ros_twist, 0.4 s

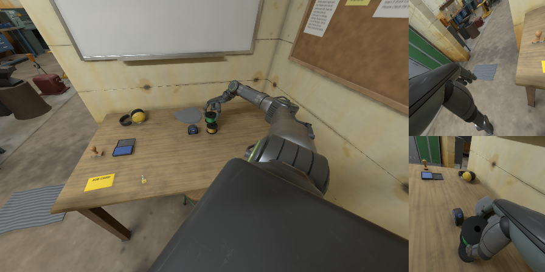R 532 -757 864, 1 31 -95, 100 0 1, 59, tips 18 16 148, 28 93 149, 7 93 149, -12 51 67, -26 50 60. L 729 264 987, 0 0 -100, -100 0 0, 114, tips 18 13 147, 25 -124 148, 5 -125 149, -15 -125 145, -33 -123 122. Camera 103 -72 1426, 42 -60 -68, -82 -58 0

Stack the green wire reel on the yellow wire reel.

right_twist: {linear: {x: -0.007, y: -0.008, z: -0.030}, angular: {x: 0.00, y: 0.00, z: 0.00}}
right_gripper: {position: 0.044}
right_thumb: {thumb_x: 0.000, thumb_y: 0.000, thumb_z: 0.000}
right_index: {index_x: 0.000, index_y: 0.000, index_z: 0.000}
right_middle: {middle_x: 0.000, middle_y: 0.000, middle_z: 0.000}
right_ring: {ring_x: 0.000, ring_y: 0.000, ring_z: 0.000}
right_little: {little_x: 0.000, little_y: 0.000, little_z: 0.000}
left_twist: {linear: {x: 0.000, y: 0.000, z: 0.000}, angular: {x: 0.00, y: 0.00, z: 0.00}}
left_gripper: {position: 0.114}
left_thumb: {thumb_x: 0.000, thumb_y: 0.000, thumb_z: 0.000}
left_index: {index_x: 0.000, index_y: 0.000, index_z: 0.000}
left_middle: {middle_x: 0.000, middle_y: 0.000, middle_z: 0.000}
left_ring: {ring_x: 0.000, ring_y: 0.000, ring_z: 0.000}
left_little: {little_x: 0.000, little_y: 0.000, little_z: 0.000}
